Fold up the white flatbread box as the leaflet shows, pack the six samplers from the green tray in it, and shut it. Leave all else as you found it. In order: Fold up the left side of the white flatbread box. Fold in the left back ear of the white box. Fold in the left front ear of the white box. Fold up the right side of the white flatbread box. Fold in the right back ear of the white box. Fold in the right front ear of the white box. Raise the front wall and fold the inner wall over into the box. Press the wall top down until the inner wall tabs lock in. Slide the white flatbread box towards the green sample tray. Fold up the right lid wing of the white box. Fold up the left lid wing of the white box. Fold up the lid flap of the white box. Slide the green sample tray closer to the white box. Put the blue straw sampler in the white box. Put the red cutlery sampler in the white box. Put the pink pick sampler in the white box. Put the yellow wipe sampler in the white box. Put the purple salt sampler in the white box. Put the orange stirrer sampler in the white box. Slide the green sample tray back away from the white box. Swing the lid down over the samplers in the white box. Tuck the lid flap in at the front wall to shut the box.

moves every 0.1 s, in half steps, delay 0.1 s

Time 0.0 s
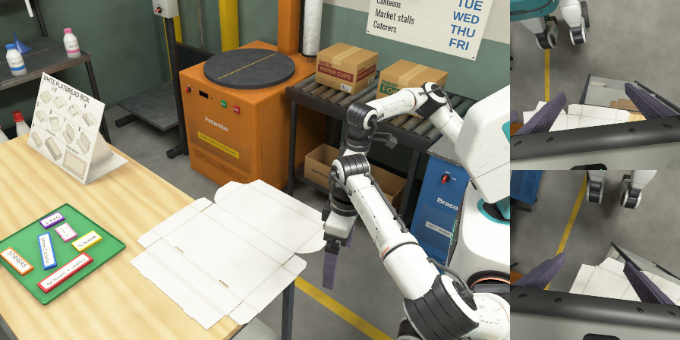C536 R568709496500600500456500410128e627655540 L546697420500600500456500410128e568643350

hold
E489502
E465506
E435511
E415514
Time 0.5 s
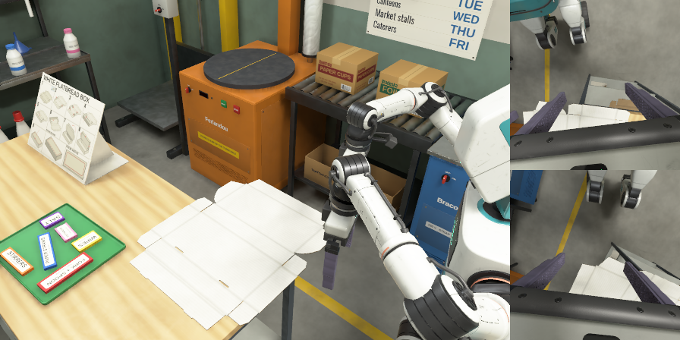C536 R568709496500600500456500410128e627655540 L546697420500600500456500410128e568643350

E417514
E441510
hold
hold
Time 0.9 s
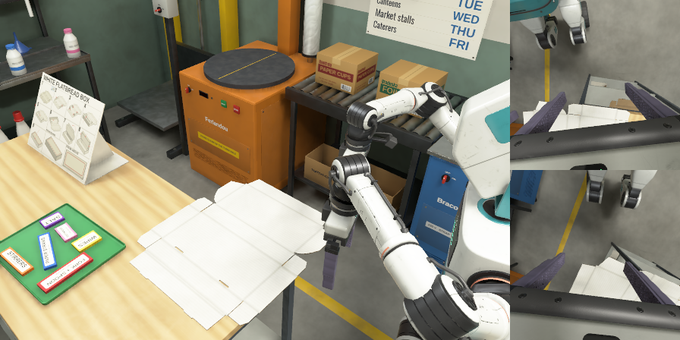C536 R568709496500600500456500410128e627655540 L546697420500600500456500410128e568643350

hold
hold
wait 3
R500496500 L500496500
R500486500e500486500 L500486500e500486500
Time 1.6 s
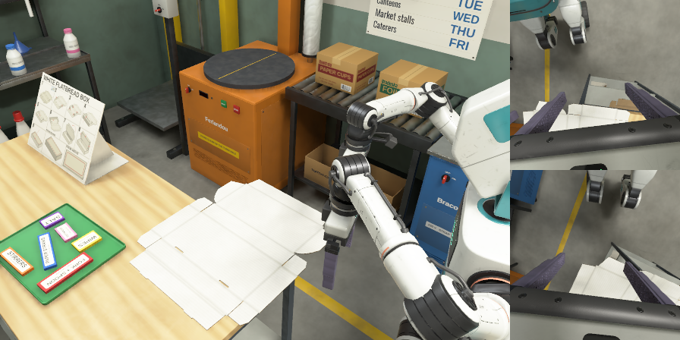C536 R568709496500600500456500410128e627655540 L546697420500600500456500410128e568642350

R500474500e500472500 L500474500e500472500
R500464500e500462500 L500464500e500462500
R500456500e500460500 L500458500e500460500
R500448500e499456498 L500448500e501456502
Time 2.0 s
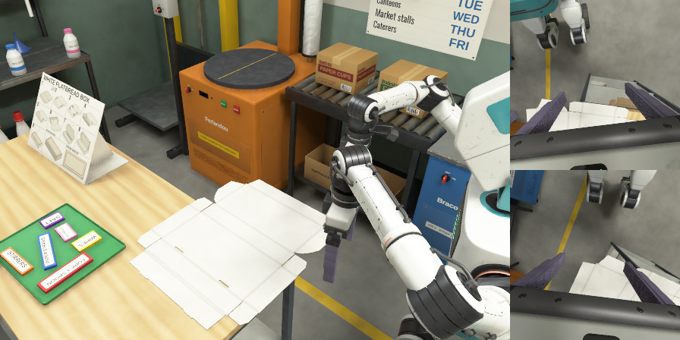C536 R568701496500600500456500410128e627647540 L546689420500600500456500410128e568635350

R500450500e501456497 L500450500e501456502
R500456500e500458500 L500456500e500458500
R500460500e500458500 L500460500e500458500
R500460500e500458500 L500460500e500458500
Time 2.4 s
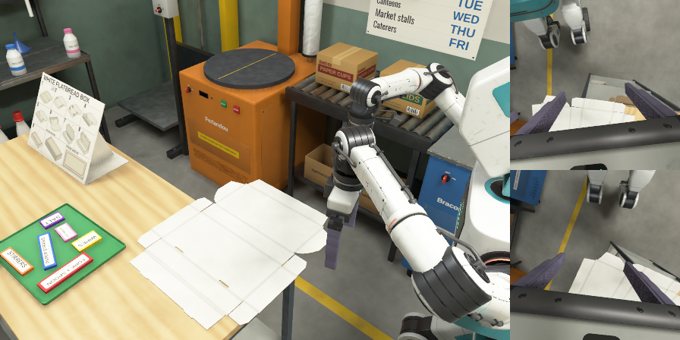C536 R568691496500600500456500410128e627637540 L546679420500600500456500410128e569625350

R502458499e500458500 L500458500e500460500
R500462500e500460500 L500460500e500460500
R500462500e500460500 L500462500e500460500
R500460500e500460500 L500460500e500460500
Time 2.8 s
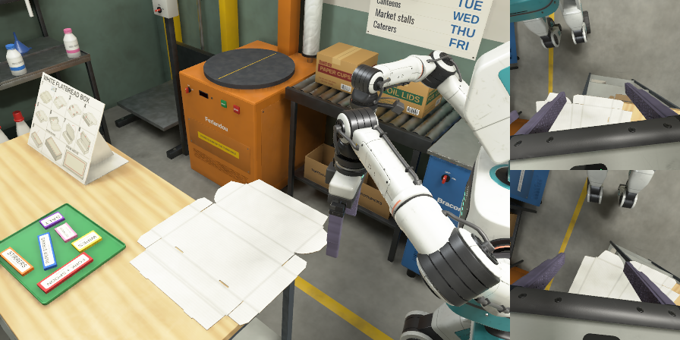C536 R568682496500600500456500410128e627628540 L546670420500600500456500410128e569616350

R500460500e500460500 L500462500e499460498
R500460500e500460500 L500460500e500460500
R500462500e500460500 L500460500e500460500
R500460500e500460500 L500460500e500460500
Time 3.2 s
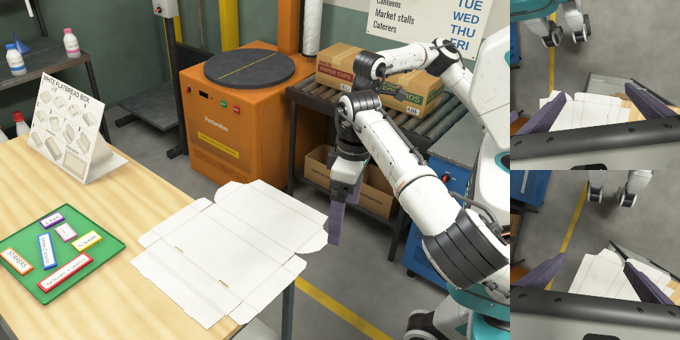C536 R568673496500600500456500410128e627619540 L546661420500600500456500410128e569607350

R500458500e500460500 L500460500e500460500
R500462500e500462500 L500462500e499460498
R500464500e501462502 L500464500e499460498
R500470500e499462503 L500470500e499462498
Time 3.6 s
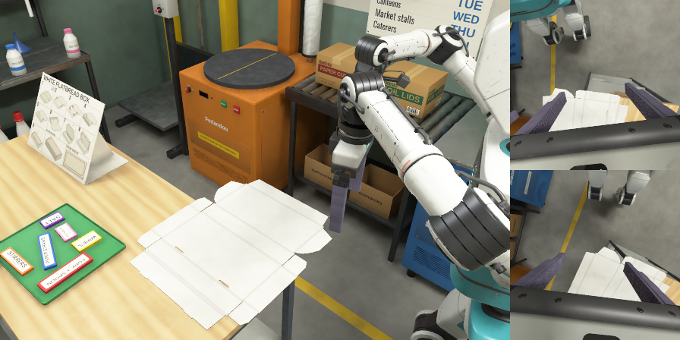C536 R568665496500600500456500410128e627611540 L546652420500600500456500410128e568599350

R500478500e499472503 L500478500e499470498
Re501486502
L500498500
hold
